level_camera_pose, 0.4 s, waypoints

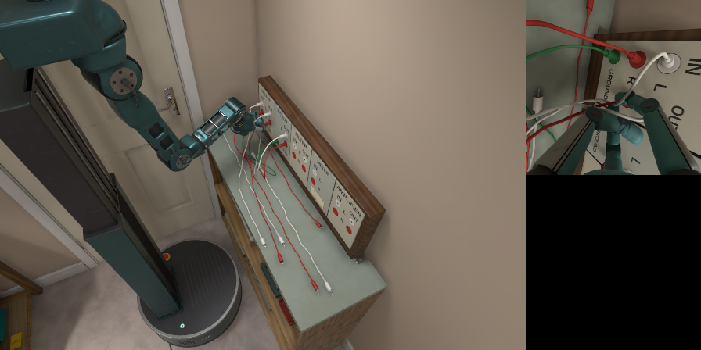R -28 884 1005, 59 60 54, 71 -71 1, 17, tips 0 30 106, 10 6 153, -9 5 153. Base. Camera 1864, -2 77 64, 100 2 0
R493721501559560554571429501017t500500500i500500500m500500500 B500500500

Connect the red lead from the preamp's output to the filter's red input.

R497721503560559554570429501002i488492493m518490486
